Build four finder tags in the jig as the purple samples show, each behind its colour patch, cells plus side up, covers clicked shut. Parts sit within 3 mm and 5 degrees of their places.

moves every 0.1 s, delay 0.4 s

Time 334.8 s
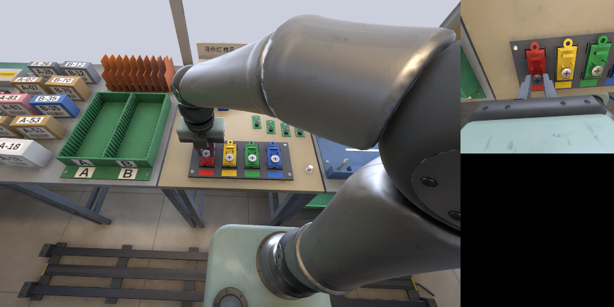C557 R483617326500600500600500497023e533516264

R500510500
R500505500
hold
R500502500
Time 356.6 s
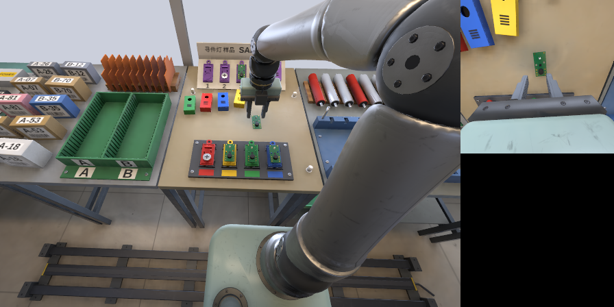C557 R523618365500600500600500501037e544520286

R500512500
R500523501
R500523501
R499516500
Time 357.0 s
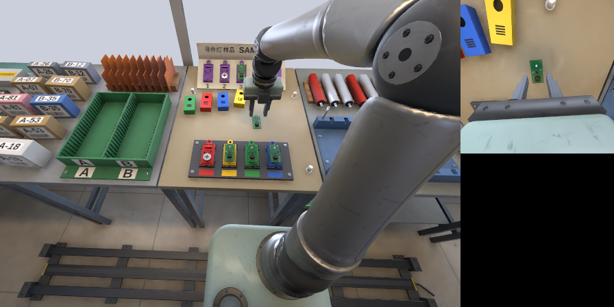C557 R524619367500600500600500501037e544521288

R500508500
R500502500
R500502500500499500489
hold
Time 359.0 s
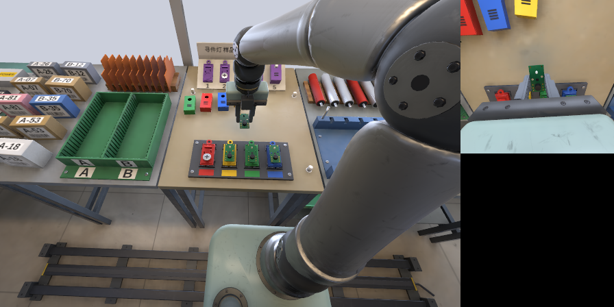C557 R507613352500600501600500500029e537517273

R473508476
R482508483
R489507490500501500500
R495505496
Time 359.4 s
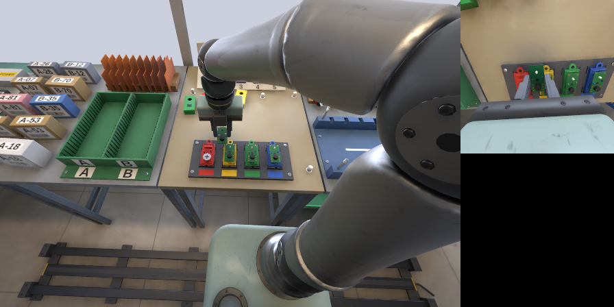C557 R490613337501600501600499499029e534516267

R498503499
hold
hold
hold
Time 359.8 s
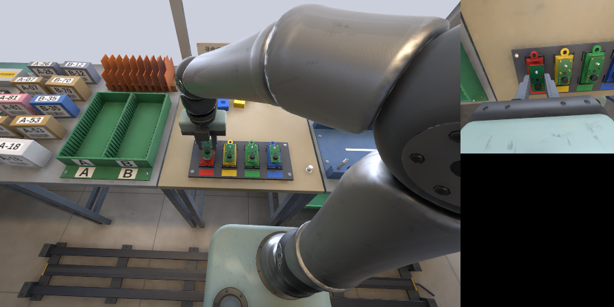C557 R483616330500600500600500497029e533517267

R500506501
R500510502
R500510502
R501508500
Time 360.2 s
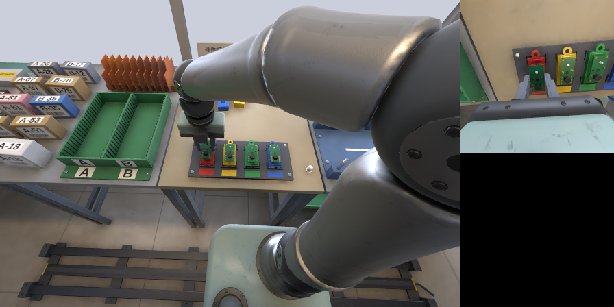C557 R483617330500600500600500497029e533517267

R500506500
R500504500
hold
R500502500
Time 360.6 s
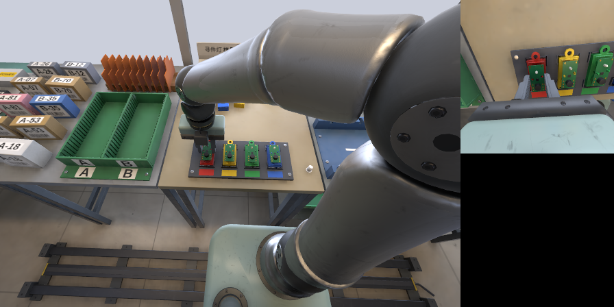C557 R483621330500600500600500497029e533517270

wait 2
R500501500500500500510
R500500500500500500508
hold
R500497501
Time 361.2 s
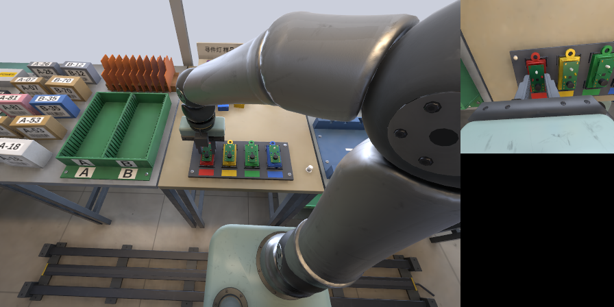C557 R483621331500600500600500497029e533517271

R500488502
R498480507
R494481523
R490486539499500500484e505506540
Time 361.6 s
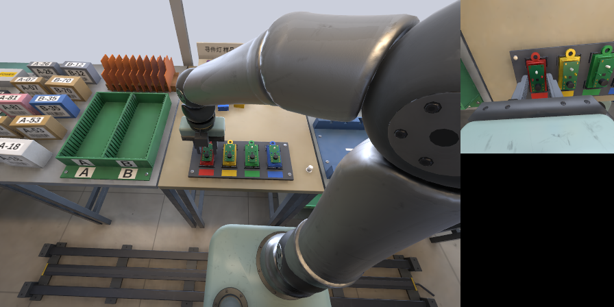C557 R483621331500600500600500497037e533517271

R488491547e505511551
R487494549e502514551
R486497550e498517549
R486498550e496520547
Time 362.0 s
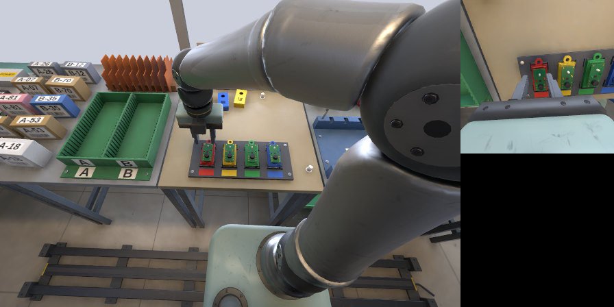C557 R480613340500600500600500497021e534518278

R487500549
R487501550
R486502550
R487504549
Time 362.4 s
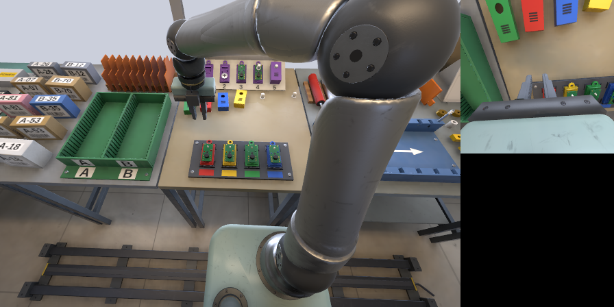C557 R474611362500600499600500497021e534526300

R487506548
R487507547
R489509541
R491510533
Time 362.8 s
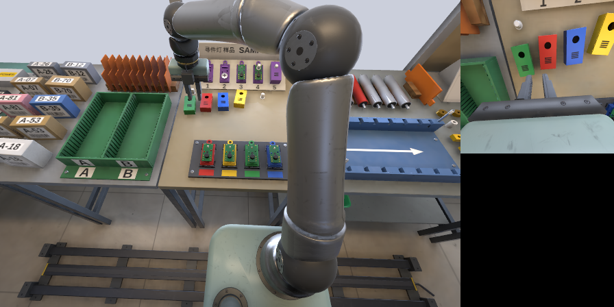C557 R468612384500600499600500497021e528538318

R494509522
R497508512
R498505505
R499504503
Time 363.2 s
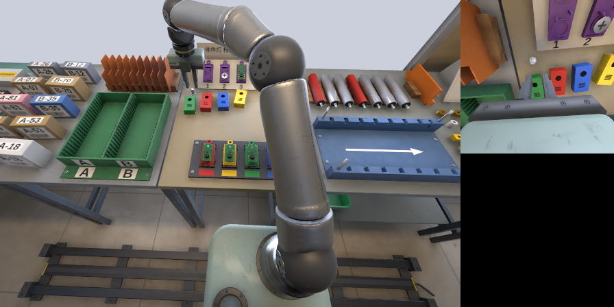C557 R464616402500600499600500497021e519554331

hold
hold
hold
R500508500
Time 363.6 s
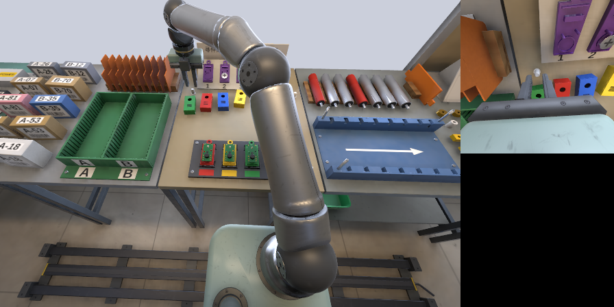C557 R463619406500600499600500497021e516557333

R500516500
R501517500
R501514500
R500509500
hold
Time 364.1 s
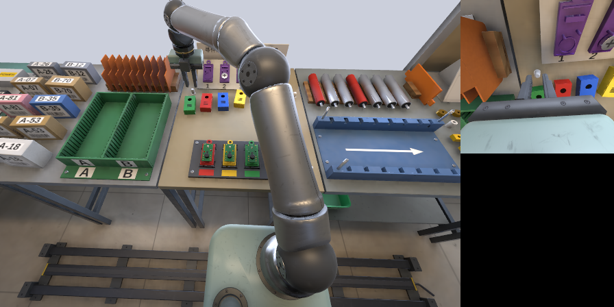C557 R462621406500600500600500497021e517558334

hold
R500500499500500500489
hold
hold
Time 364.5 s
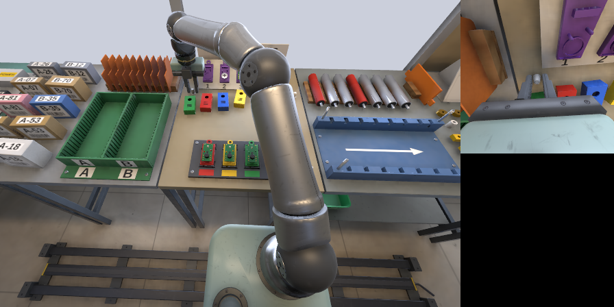C557 R463626406500600500600500497021e517558334

hold
hold
R500500501500500500497
Re503502502
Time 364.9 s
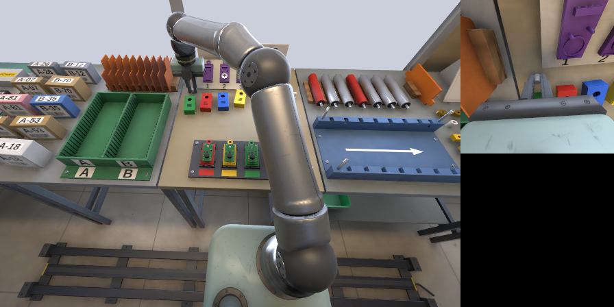C557 R463626406500600500600500497013e517558334

R500500500
hold
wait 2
R500489498
R501478494
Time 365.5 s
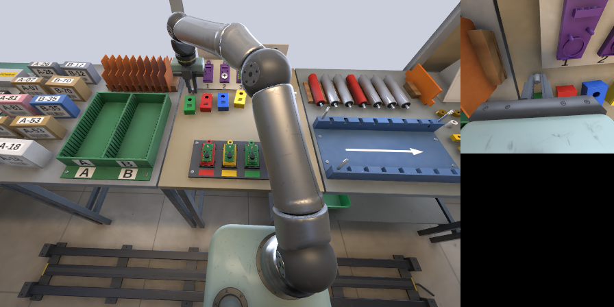C557 R463626406500600500600500497013e518559335

R505472481
R509473469
R512476460
R512483455
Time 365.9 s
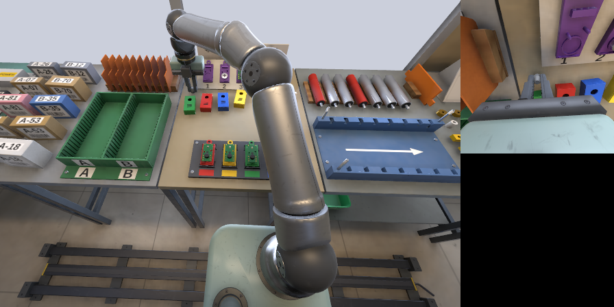C557 R463622405500600500600500497013e518557333

R514488452
R514492452
R514495452e517473461
R513496452e514476460
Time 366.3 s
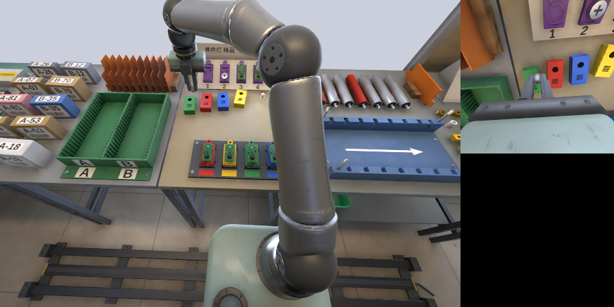C557 R467612388500600500600500497013e526540320

R514499451e510477457
R513501451
R514503452
R513505454
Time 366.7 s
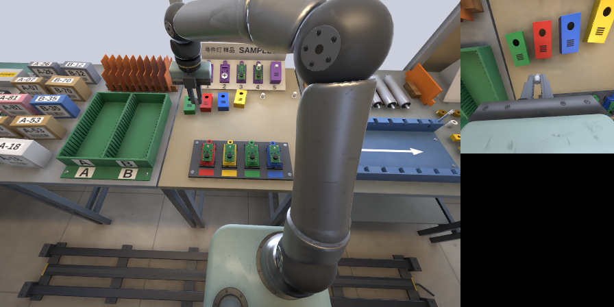C557 R474609367500600500600500497013e533527302

R511507460
R509509468
R506508479
R504507487500500500500
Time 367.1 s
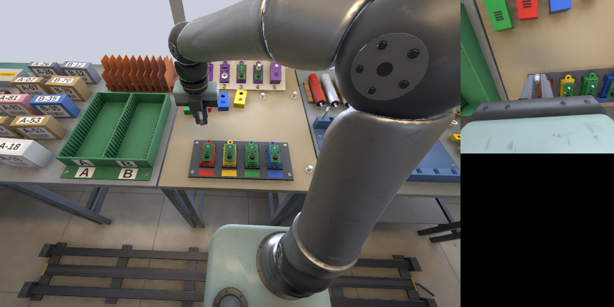C557 R480610345500600500600500497013e535519281

R502505494
R500503498
hold
hold
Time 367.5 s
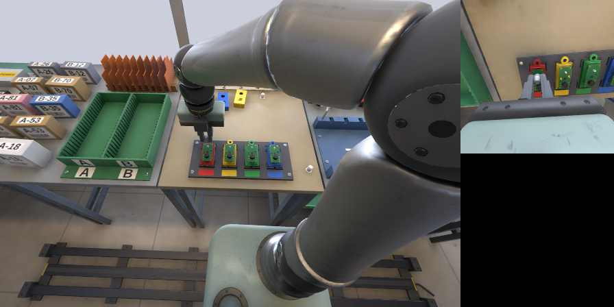C557 R483614335500600500600500497013e534517271

hold
R500503501
R500507500
R500510500
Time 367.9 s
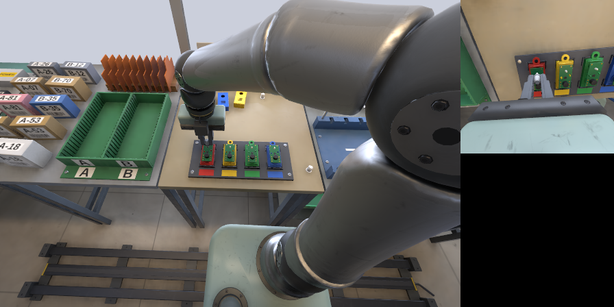C557 R483615334500600500600500497013e534517271

R500510500
R500507500
hold
hold
hold
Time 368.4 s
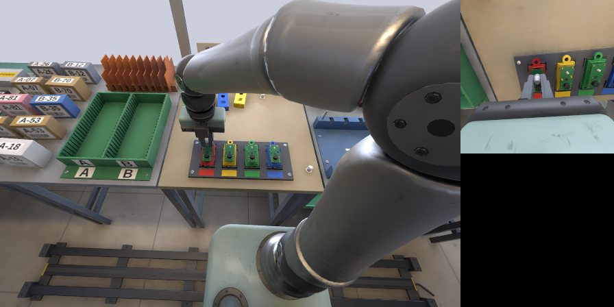C557 R483618334500600500600500497013e534517273

R500499500500500500510
R500499500500500500508
R500499500
R501497500
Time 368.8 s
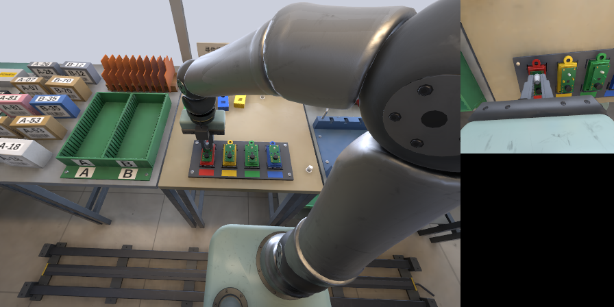C557 R483619334500600500600500497013e534517274

R502487501
R504479506
R514479520500502500500
R526484534500504500500
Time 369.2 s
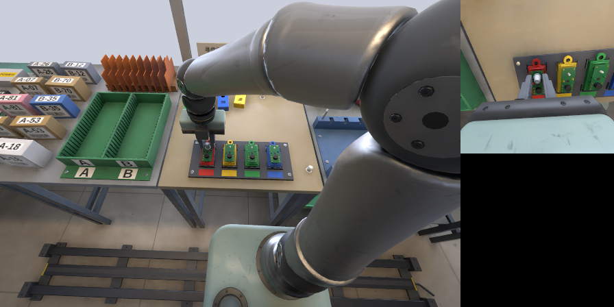C557 R483618334500600500600500497021e534517273

R532490541500504500500
R532494543500504500500
R533497543500504500500
R533499543500504500500
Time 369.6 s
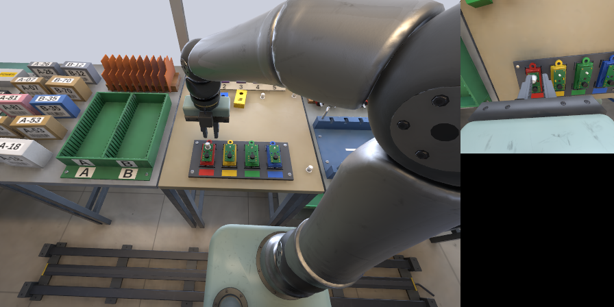C557 R489610343500600500600500494021e535517272

R533500543500505500500
R533502543500505499500e516511532
R532503543501504499500
R532505543501504500500
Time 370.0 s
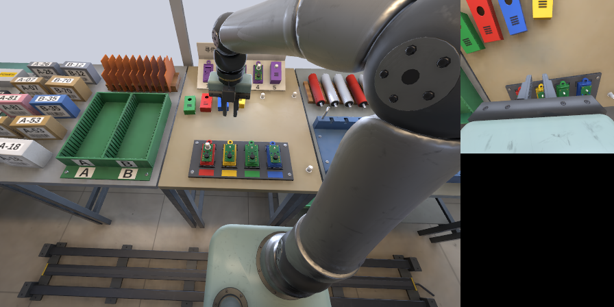C557 R504608362500600500599500488021e540520284

R532508542500504500500
R532511541500504500500
R527514536501504500500
R521515528501504500500
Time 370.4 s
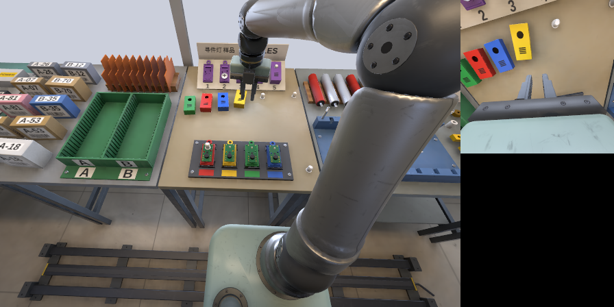C557 R518609381500600500598500481021e546525299

R514514518500504499500
R507511510500504500500
R502506504501503500500
R501504501
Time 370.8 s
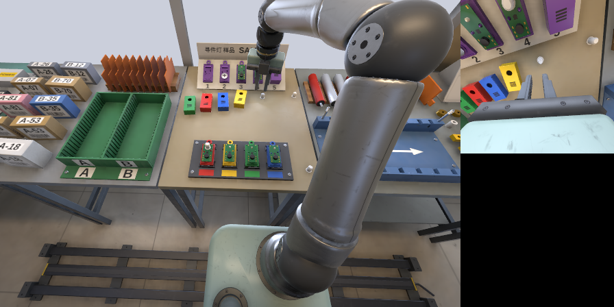C557 R530615397500600500597500475021e551533312

hold
hold
hold
R499508500
